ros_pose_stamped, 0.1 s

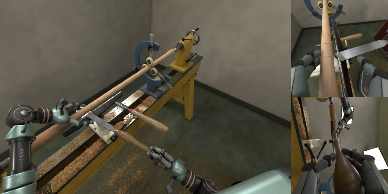R 328 -106 1116, 75 64 15, -9 -12 99, 12, tips 0 -15 143, 12 13 145, -12 15 146. L 585 136 1135, 30 -73 -62, -94 -35 -4, 90, tips 0 54 146, 12 -53 146, -12 -53 146. Base. Head -17 46. Camera 129 -23 1659, 66 -21 -72, -29 -96 0
right_pose: {position: {x: 0.3281, y: -0.1061, z: 1.1162}, orientation: {x: 0.282, y: 0.590, z: 0.692, w: 0.307}}
right_gripper: {position: 0.0121}
right_thumb: {thumb_x: 0.0000, thumb_y: -0.0151, thumb_z: 0.1434}
right_index: {index_x: 0.0115, index_y: 0.0129, index_z: 0.1447}
right_middle: {middle_x: -0.0115, middle_y: 0.0154, middle_z: 0.1459}
left_pose: {position: {x: 0.5854, y: 0.1356, z: 1.1346}, orientation: {x: 0.732, y: -0.522, z: 0.370, w: 0.234}}
left_gripper: {position: 0.0897}
left_thumb: {thumb_x: 0.0000, thumb_y: 0.0539, thumb_z: 0.1457}
left_index: {index_x: 0.0115, index_y: -0.0527, index_z: 0.1463}
left_middle: {middle_x: -0.0115, middle_y: -0.0531, middle_z: 0.1464}
base: {forward: 0.0000, left: 0.0000, turn_left: 0.000}
head: {pan: -0.299, tilt: 0.801}

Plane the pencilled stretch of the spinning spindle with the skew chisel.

right_pose: {position: {x: 0.3327, y: -0.1048, z: 1.1164}, orientation: {x: 0.282, y: 0.590, z: 0.692, w: 0.306}}
right_gripper: {position: 0.0004}
right_thumb: {thumb_x: 0.0000, thumb_y: 0.0058, thumb_z: 0.1335}
right_index: {index_x: 0.0115, index_y: -0.0016, index_z: 0.1383}
right_middle: {middle_x: -0.0115, middle_y: -0.0034, middle_z: 0.1375}
left_pose: {position: {x: 0.5866, y: 0.1326, z: 1.1325}, orientation: {x: 0.733, y: -0.521, z: 0.367, w: 0.237}}
left_gripper: {position: 0.0870}
left_thumb: {thumb_x: 0.0000, thumb_y: 0.0536, thumb_z: 0.1458}
left_index: {index_x: 0.0115, index_y: -0.0482, index_z: 0.1468}
left_middle: {middle_x: -0.0115, middle_y: -0.0527, middle_z: 0.1461}
base: {forward: 0.0002, left: 0.0001, turn_left: 0.000}
